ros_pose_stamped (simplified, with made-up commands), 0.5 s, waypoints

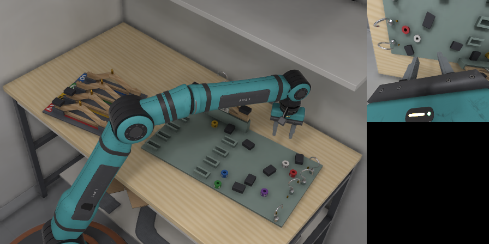R 655 -576 145, 0 1 -100, -25 97 0, 47. Camera -612 -798 1376, 65 32 -69, 46 -89 3
pose: {position: {x: 0.6554, y: -0.5761, z: 0.1446}, orientation: {x: -0.128, y: 0.992, z: 0.003, w: 0.000}}
gripper: {position: 0.0469}

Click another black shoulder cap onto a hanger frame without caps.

pose: {position: {x: 0.6868, y: -0.6561, z: 0.0727}, orientation: {x: -0.129, y: 0.992, z: 0.000, w: 0.000}}
